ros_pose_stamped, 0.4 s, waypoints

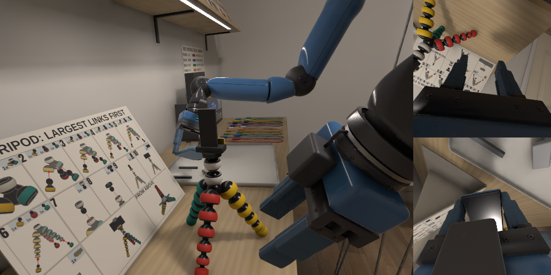R 628 -142 923, 27 49 -83, -87 -24 -43, 67. L 514 353 990, 49 -41 -77, 26 91 -32, 50. Base. Camera 589 592 1167, -3 -96 -26, -100 5 -8
right_pose: {position: {x: 0.6279, y: -0.1417, z: 0.9234}, orientation: {x: -0.786, y: 0.543, z: 0.028, w: 0.294}}
right_gripper: {position: 0.0673}
left_pose: {position: {x: 0.5135, y: 0.3530, z: 0.9902}, orientation: {x: 0.079, y: 0.937, z: -0.193, w: 0.279}}
left_gripper: {position: 0.0501}
base: {forward: 0.0000, left: 0.0000, turn_left: 0.000}

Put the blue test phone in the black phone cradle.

right_pose: {position: {x: 0.6179, y: -0.0368, z: 0.9834}, orientation: {x: -0.796, y: 0.339, z: -0.020, w: 0.501}}
right_gripper: {position: 0.0574}
left_pose: {position: {x: 0.5139, y: 0.3531, z: 0.9907}, orientation: {x: 0.078, y: 0.938, z: -0.192, w: 0.278}}
base: {forward: 0.0006, left: -0.0006, turn_left: 0.001}
